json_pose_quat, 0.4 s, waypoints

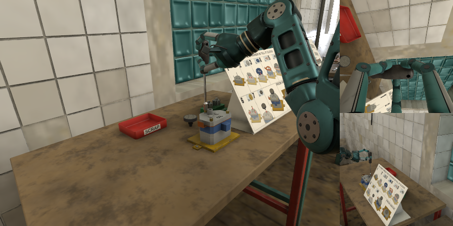R 534 -111 295, 100 -3 -7, 4 -59 81, 30, tips 0 -20 149, 18 10 150, -26 15 150. Base. Camera 31 353 346, 79 -51 -34, -56 -82 -8
{"arm": {"position": [0.534, -0.111, 0.295], "rotation": [0.320, 0.658, 0.323, 0.601], "gripper": 0.030, "thumb": [0.000, -0.020, 0.149], "index": [0.018, 0.010, 0.150], "middle": [-0.026, 0.015, 0.150]}, "base": [0.000, 0.000, 0.000]}

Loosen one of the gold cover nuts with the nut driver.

{"arm": {"position": [0.532, -0.112, 0.299], "rotation": [0.237, 0.612, 0.402, 0.639], "gripper": 0.016, "thumb": [-0.002, -0.008, 0.145], "index": [-0.013, 0.006, 0.133], "middle": [0.017, -0.002, 0.121]}}
